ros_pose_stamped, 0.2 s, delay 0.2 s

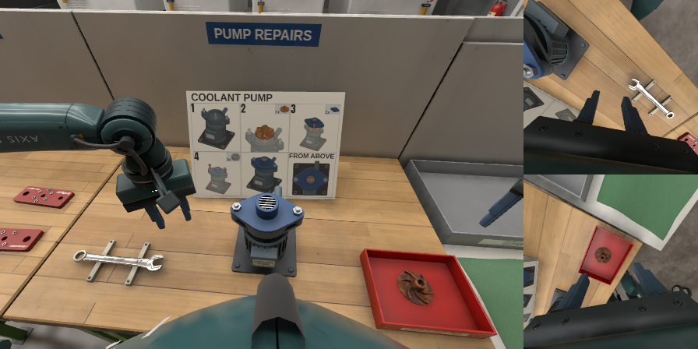R 295 -368 234, -2 0 -100, -80 -60 1, 80. L 361 190 155, -1 -1 -100, -42 91 0, 40. Base. Head 3 45. Camera 111 4 531, 71 4 -70, 5 -100 0
right_pose: {position: {x: 0.2949, y: -0.3677, z: 0.2337}, orientation: {x: 0.895, y: -0.447, z: -0.007, w: 0.003}}
right_gripper: {position: 0.0797}
left_pose: {position: {x: 0.3606, y: 0.1903, z: 0.1550}, orientation: {x: 0.218, y: -0.976, z: 0.002, w: 0.003}}
left_gripper: {position: 0.0397}
base: {forward: 0.0000, left: 0.0000, turn_left: 0.000}
head: {pan: 0.050, tilt: 0.780}

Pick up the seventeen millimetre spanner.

right_pose: {position: {x: 0.2949, y: -0.3674, z: 0.2340}, orientation: {x: 0.895, y: -0.447, z: -0.007, w: 0.003}}
left_pose: {position: {x: 0.3399, y: 0.2718, z: 0.0933}, orientation: {x: 0.551, y: -0.834, z: 0.000, w: 0.002}}
left_gripper: {position: 0.0447}
head: {pan: 0.049, tilt: 0.779}
